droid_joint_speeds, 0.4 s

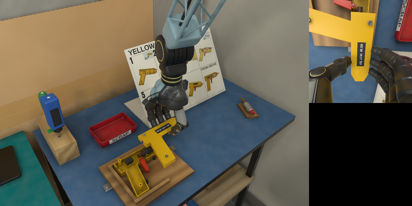R joints 21 38 1 108 1 31 -16, 671 -221 842, 5 0 -100, 100 -8 5, 41, tips 0 -33 176, 30 31 178, 0 31 178, -30 31 178. Torso joints 472. Camera 233 230 1407, 59 -53 -60, -67 -74 -1

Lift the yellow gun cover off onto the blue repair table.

[0.34, 0.13, 0.03, -0.26, -0.01, 0.13, -0.31, 0.83, 0.000, 0.000, 0.000, 0.000, 0.000, 0.000, 0.000, 0.000, 0.000, 0.000, 0.000, 0.000, 0.000]
